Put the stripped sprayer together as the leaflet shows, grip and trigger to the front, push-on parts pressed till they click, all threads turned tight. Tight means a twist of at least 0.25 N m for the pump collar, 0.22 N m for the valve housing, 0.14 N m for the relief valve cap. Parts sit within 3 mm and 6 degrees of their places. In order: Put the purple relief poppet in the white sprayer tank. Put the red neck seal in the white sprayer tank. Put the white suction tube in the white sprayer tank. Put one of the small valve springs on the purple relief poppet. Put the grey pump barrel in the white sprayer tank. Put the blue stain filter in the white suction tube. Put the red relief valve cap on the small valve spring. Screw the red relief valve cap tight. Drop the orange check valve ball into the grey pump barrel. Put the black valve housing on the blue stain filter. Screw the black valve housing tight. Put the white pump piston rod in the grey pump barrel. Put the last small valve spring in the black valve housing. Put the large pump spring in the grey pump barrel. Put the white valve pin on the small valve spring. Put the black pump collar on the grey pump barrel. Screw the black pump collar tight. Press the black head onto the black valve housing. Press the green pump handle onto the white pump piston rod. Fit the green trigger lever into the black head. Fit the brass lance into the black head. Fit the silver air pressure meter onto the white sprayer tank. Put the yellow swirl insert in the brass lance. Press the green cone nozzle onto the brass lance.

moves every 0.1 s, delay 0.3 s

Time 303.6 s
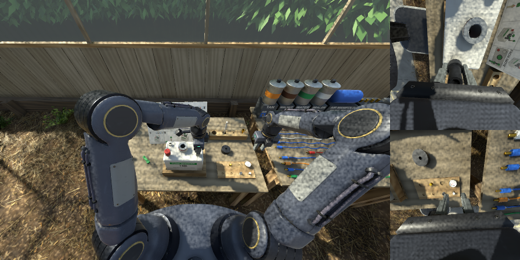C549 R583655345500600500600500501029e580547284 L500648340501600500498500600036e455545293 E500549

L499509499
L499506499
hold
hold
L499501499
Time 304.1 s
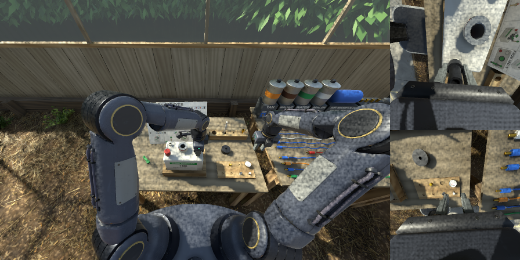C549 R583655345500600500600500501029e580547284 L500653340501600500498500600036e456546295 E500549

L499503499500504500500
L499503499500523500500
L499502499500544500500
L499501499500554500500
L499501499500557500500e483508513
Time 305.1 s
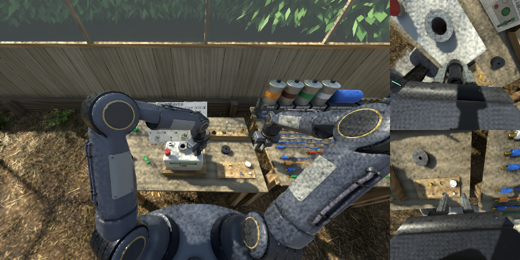C549 R583655345500600500600500501029e580547284 L500654339500600500579500561036e449550301 E500549

L499501499501559500500
L499501500500558500500
L499501500500559500500
L499501500501557500500
L499501500500558500500
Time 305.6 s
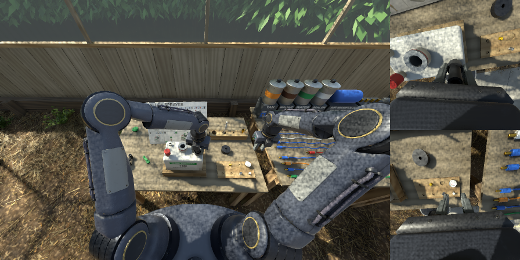C549 R583654345500600500600500501029e580547284 L500654339500600500593500462036e442554306 E500549

L499501500500557500500e487515512
L499501500501558500500
L499501500501558500500
L499501500500559500500
L499501500501558500500e489516510
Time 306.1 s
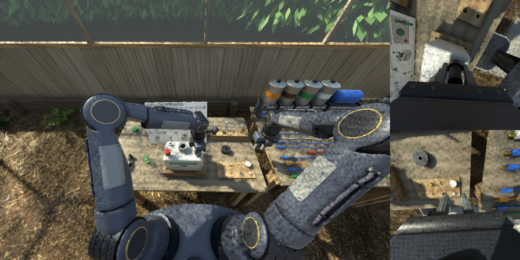C549 R583654345500600500600500501029e580547284 L500654340500600500513500401036e436560311 E500549

L499501500501559500500
L499501499500557500500
L499501499500558499500
L499501499501557499500e491517509
L499501499501554499500
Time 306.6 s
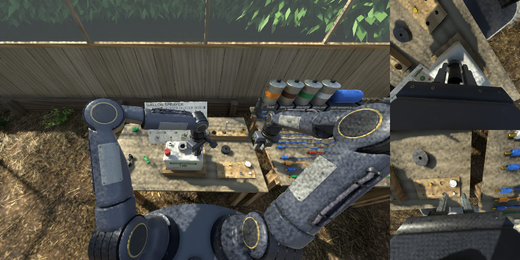C549 R583654345500600500600500501029e580547284 L500654340500600500421500439036e431568316 E500549

L499501499500536499500
hold
hold
hold
L499500499500500500511
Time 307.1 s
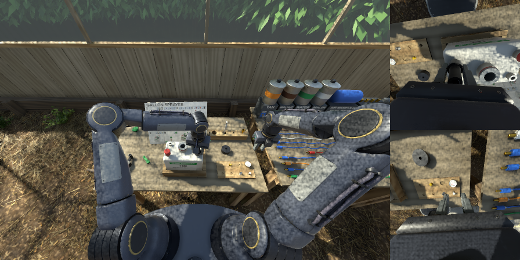C549 R583654345500600500600500501029e580547284 L500655340500600500403500525036e427574320 E500549

hold
hold
hold
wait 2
L500500499500488499500
L500499499500466499500
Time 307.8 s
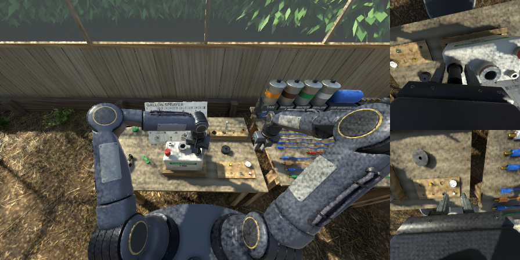C549 R583654345500600500600500501029e580547284 L500655340500600500404500527047e427574320 E500549

L499499499500449500500e506489494
L499499499500442500500
L500499499500443500500
L500499499500442500500
L500499499500442500500e508488493
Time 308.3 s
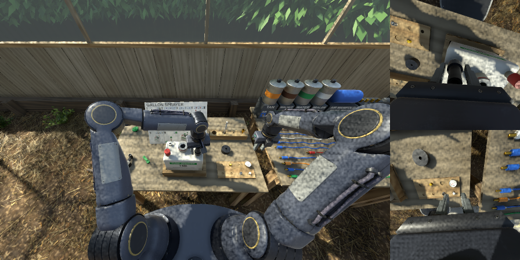C549 R583654345500600500600500501029e580546284 L500655340500600500403500475047e429571318 E500549

L499499499500442500500
L499499499500443500500
L499499499500443499500
L499499499500443499500
L499499499499443500500
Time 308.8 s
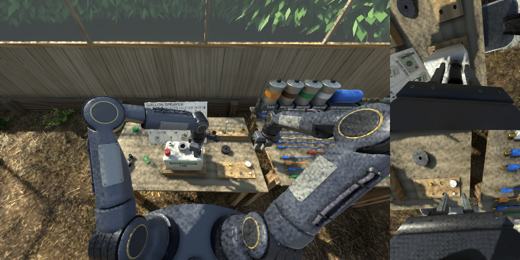C549 R583654345500600500600500501029e580546283 L500655340500600500474500404047e433564314 E500549

L500499499499442500500e511491493
L499499499500443500500
L499499499500442500500
L499499499500443500500
L500500499500443500500
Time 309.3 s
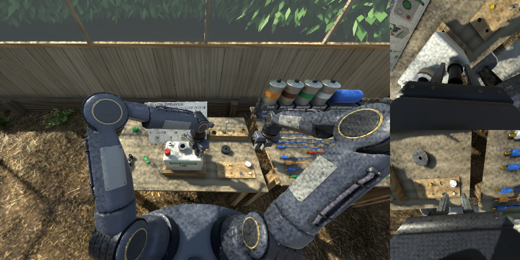C549 R583654345500600500600500501029e580547283 L500654340500600500570500429047e439557309 E500549

L500499499500443499500e511492492
L499499499500442499500
L498499499500442500500
L500499499500444500500
L500499499500442500500
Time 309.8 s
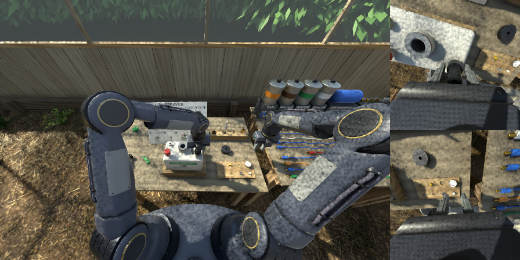C549 R583654345500600500600500501029e580547284 L500654340501600500597499526047e446552303 E500549

L499499499500443500500
L499499499500443500500e513496492
L499499499500456499460
L499500499500477499460
L499500499500494500460
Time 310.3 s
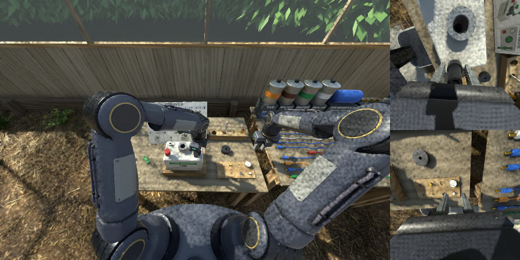C549 R583654345500600500600500501029e580547284 L500654340500600500527500596047e454548298 E500549

hold
hold
L499499499500500500464
hold
hold
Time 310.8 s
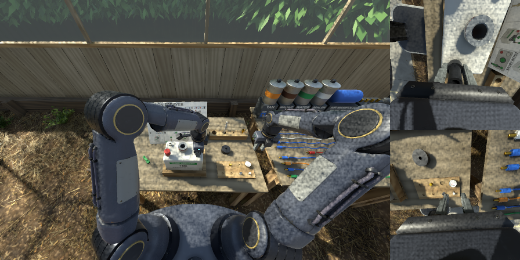C549 R583654345500600500600500501029e580547284 L500655340500600500496500600036e456547296 E500549

L499499499500513500500
L499499499500535500500
L499500499501551500500
L499500499501557500500
L499500499500557500500
L499500499500558500500
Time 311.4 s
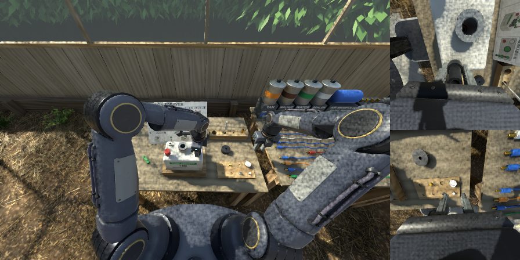C549 R583654345500600500600500501029e580547284 L500655340500600500529500596036e455547297 E500549

L499500499501557500500e484509512
L499500499501557500500
L499500499500557500500
L499500499500557500500
L499500499500557499500
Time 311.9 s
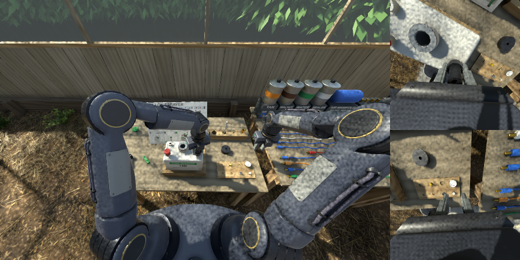C549 R583654345500600500600500501029e580547284 L500655340500600500597500524036e447551303 E500549

L499500499500558499500
L499500499500557500500e486513511
L499500499500557500500
L499500499500557499500
L499500499500557499500
